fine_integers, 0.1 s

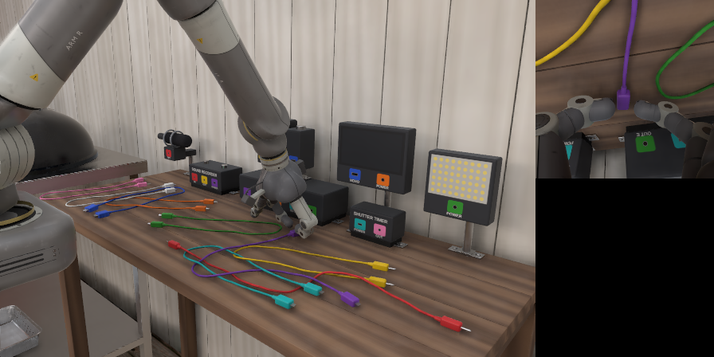R 623 -157 18, 36 0 -93, 20 98 8, 21, tips 0 -23 158, 30 123 158, 0 21 160, -30 124 157. Base. Camera -116 -783 392, 70 67 -25, 69 -72 0
62326,-15676,1777,3005,27544,551,2087,0,-2329,15779,3034,12318,15839,0,2088,15975,-3034,12416,15724,0,0,0

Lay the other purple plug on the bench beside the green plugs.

62372,-15645,1186,2994,27524,533,2123,0,-2353,15776,3034,12585,15579,0,2077,15982,-3034,12370,15732,-3,0,4
